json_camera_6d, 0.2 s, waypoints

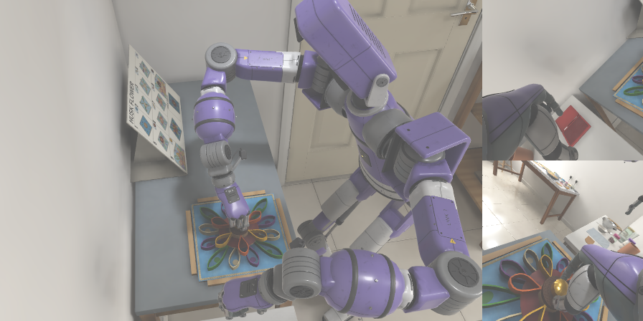R -7 179 1248, 0 68 74, 45 66 -60, 13, tips 14 27 124, 16 68 125, 6 43 67, -10 40 59. L 2 314 914, 0 68 73, 100 6 -5, 41, tips 15 -8 124, 15 -85 125, 6 -43 74, -10 -41 66. Base. Camera 1106, -1 -68 -74
{"right": {"position": [-0.007, 0.179, 1.248], "rotation": [0.891, -0.334, 0.307, 0.453, 0.657, -0.602], "gripper": 0.013, "thumb": [0.014, 0.027, 0.124], "index": [0.016, 0.068, 0.125], "middle": [0.006, 0.043, 0.067], "ring": [-0.010, 0.040, 0.059]}, "left": {"position": [0.002, 0.314, 0.914], "rotation": [0.078, -0.728, 0.681, 0.997, 0.058, -0.053], "gripper": 0.041, "thumb": [0.015, -0.008, 0.124], "index": [0.015, -0.085, 0.125], "middle": [0.006, -0.043, 0.074], "ring": [-0.010, -0.041, 0.066]}, "base": [0.000, 0.000, 0.000]}

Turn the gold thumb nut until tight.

{"right": {"position": [-0.007, 0.179, 1.248], "rotation": [0.964, -0.195, 0.182, 0.267, 0.706, -0.657], "gripper": 0.000, "thumb": [0.017, 0.042, 0.121], "index": [0.017, 0.055, 0.122], "middle": [0.006, 0.043, 0.065], "ring": [-0.010, 0.041, 0.057]}, "left": {"position": [0.002, 0.315, 0.914], "rotation": [0.078, -0.728, 0.681, 0.997, 0.058, -0.053], "gripper": 0.041, "thumb": [0.015, -0.009, 0.124], "index": [0.015, -0.085, 0.125], "middle": [0.006, -0.043, 0.075], "ring": [-0.010, -0.040, 0.065]}, "base": [0.000, 0.000, 0.000]}
